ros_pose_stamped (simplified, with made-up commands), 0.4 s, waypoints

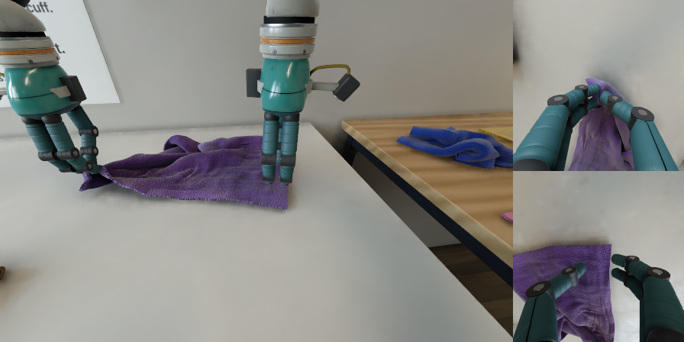R 464 8 891, 1 0 -100, -100 3 -1, 37, tips 0 -27 145, 12 26 147, -12 27 147. L 450 326 879, 0 1 -100, 97 24 0, 0, tips 0 10 146, 12 -5 146, -12 -6 148. Base. Head 7 34. Camera 196 10 1061, 82 10 -56, 12 -99 0
right_pose: {position: {x: 0.4640, y: 0.0080, z: 0.8911}, orientation: {x: -0.698, y: 0.716, z: -0.005, w: 0.004}}
right_gripper: {position: 0.0368}
right_thumb: {thumb_x: 0.0000, thumb_y: -0.0274, thumb_z: 0.1453}
right_index: {index_x: 0.0115, index_y: 0.0265, index_z: 0.1467}
right_middle: {middle_x: -0.0115, middle_y: 0.0266, middle_z: 0.1468}
left_pose: {position: {x: 0.4496, y: 0.3263, z: 0.8794}, orientation: {x: -0.617, y: -0.787, z: -0.004, w: 0.002}}
left_gripper: {position: 0.0000}
left_thumb: {thumb_x: 0.0000, thumb_y: 0.0096, thumb_z: 0.1460}
left_index: {index_x: 0.0115, index_y: -0.0047, index_z: 0.1463}
left_middle: {middle_x: -0.0115, middle_y: -0.0059, middle_z: 0.1480}
base: {forward: 0.0000, left: 0.0000, turn_left: 0.000}
head: {pan: 0.119, tilt: 0.600}

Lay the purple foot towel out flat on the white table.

right_pose: {position: {x: 0.4482, y: 0.0269, z: 0.8601}, orientation: {x: -0.691, y: 0.723, z: -0.002, w: -0.002}}
right_gripper: {position: 0.0370}
right_thumb: {thumb_x: 0.0000, thumb_y: -0.0280, thumb_z: 0.1458}
right_index: {index_x: 0.0115, index_y: 0.0266, index_z: 0.1472}
right_middle: {middle_x: -0.0115, middle_y: 0.0265, middle_z: 0.1469}
left_pose: {position: {x: 0.4495, y: 0.3264, z: 0.8794}, orientation: {x: -0.617, y: -0.787, z: -0.004, w: 0.002}}
left_thumb: {thumb_x: 0.0000, thumb_y: -0.0161, thumb_z: 0.1314}
left_index: {index_x: 0.0115, index_y: 0.0133, index_z: 0.1369}
left_middle: {middle_x: -0.0115, middle_y: 0.0163, middle_z: 0.1364}
base: {forward: 0.0000, left: 0.0001, turn_left: 0.000}
head: {pan: 0.117, tilt: 0.600}
